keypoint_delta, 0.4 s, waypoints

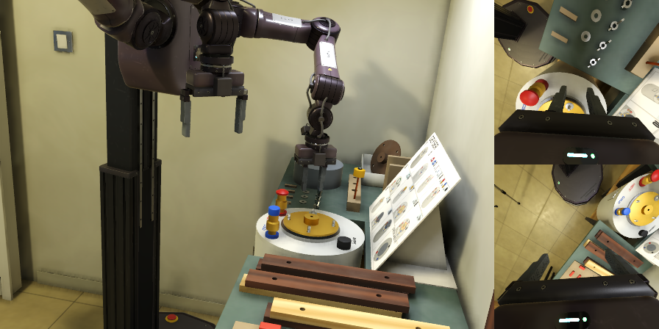R -54 272 1044, 0 100 -1, 88 1 48, 110. L 221 515 1389, 0 100 0, 98 0 18, 38. Base. Camera 1430, 2 31 95, 100 -6 0

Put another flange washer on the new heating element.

R500500500 L494522603496501513505501485 B500500500
